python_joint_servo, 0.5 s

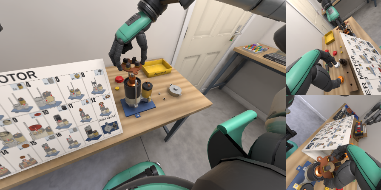R joints 135 56 -108 107 137 -70 -45, 424 -121 247, 2 -2 -100, -1 100 -2, 67, tips 15 6 124, 24 88 125, 6 87 125, -10 43 56, -22 42 51. L joints 107 51 -60 81 117 -99 -37, 494 213 338, 1 0 -100, -18 98 0, 41, tips 15 -19 124, 24 -75 126, 6 -75 126, -10 -40 66, -21 -39 59. Torso joints 232. Base. Camera 137 -33 421, 60 -30 -75, -39 -92 5
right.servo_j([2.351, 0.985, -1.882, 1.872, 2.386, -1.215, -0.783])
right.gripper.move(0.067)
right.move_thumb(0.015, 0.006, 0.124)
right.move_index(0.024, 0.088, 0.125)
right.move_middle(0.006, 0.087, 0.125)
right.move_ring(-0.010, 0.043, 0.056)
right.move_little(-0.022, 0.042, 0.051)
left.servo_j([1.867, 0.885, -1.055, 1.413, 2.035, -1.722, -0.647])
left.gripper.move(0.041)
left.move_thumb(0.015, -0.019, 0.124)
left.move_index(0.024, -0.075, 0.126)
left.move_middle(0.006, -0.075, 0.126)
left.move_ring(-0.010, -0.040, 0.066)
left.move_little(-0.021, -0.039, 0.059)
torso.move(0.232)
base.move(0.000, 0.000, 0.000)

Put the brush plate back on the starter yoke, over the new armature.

right.servo_j([2.317, 1.012, -1.891, 1.905, 2.357, -1.180, -0.797])
right.gripper.move(0.052)
right.move_thumb(0.015, 0.016, 0.124)
right.move_index(0.023, 0.083, 0.125)
right.move_middle(0.006, 0.083, 0.125)
right.move_ring(-0.011, 0.043, 0.056)
left.servo_j([1.866, 0.885, -1.055, 1.414, 2.035, -1.721, -0.648])
left.move_middle(0.006, -0.075, 0.125)
left.move_ring(-0.010, -0.041, 0.066)
left.move_little(-0.022, -0.039, 0.059)
